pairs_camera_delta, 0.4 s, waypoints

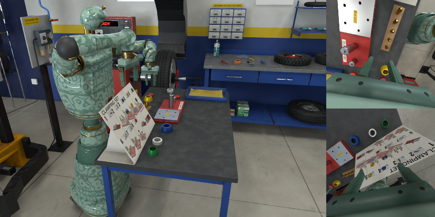R -169 -138 1230, 0 91 41, -48 36 -80, 95. L -84 -169 1655, 1 91 42, -97 -8 21, 42. Base. Camera 723, -1 -91 -41

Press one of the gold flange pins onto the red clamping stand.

R: position x=+0 y=+0 z=+0 | L: position x=-2 y=+47 z=+9 rotation rx=-0.5 ry=-0.4 rz=-0.4
